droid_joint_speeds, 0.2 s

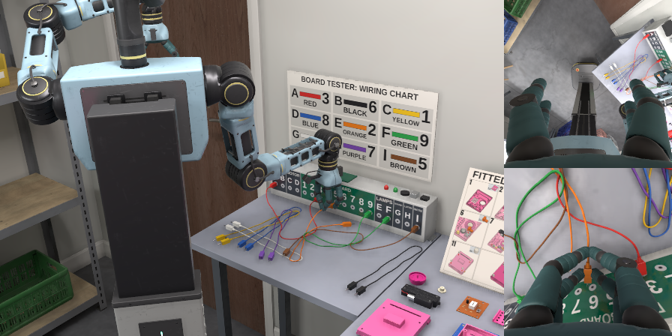R joints 11 -1 61 92 -11 -96 -83, 289 -526 71, 0 -1 -100, 93 36 0, 0, tips 19 -3 131, 19 7 131, -19 10 131, -19 -11 131. L joints 121 9 -91 82 -60 98 -15, 410 -32 530, 0 0 -100, 0 -100 0, 112, tips 19 66 131, 19 -66 131, -19 -66 131, -19 66 131. Torso joints 864. Base. Camera -1314 -152 936, 91 -8 -40, -11 -99 -5

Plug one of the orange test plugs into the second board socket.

[0.06, -0.17, -0.46, 0.16, -0.10, -0.17, -0.23, 1.00, 0.000, 0.000, 0.000, 0.000, 0.000, 0.000, 0.000, 0.000, 0.000, 0.000, 0.000, 0.000, 0.00, -0.01, 0.00, -0.01, 0.00, 0.00, 0.00, 0.00, 0.000, 0.000, 0.000, 0.000, 0.000, 0.000, 0.000, 0.000, 0.000, 0.000, 0.000, 0.000, 0.000, 0.000, 0.000, 0.00]
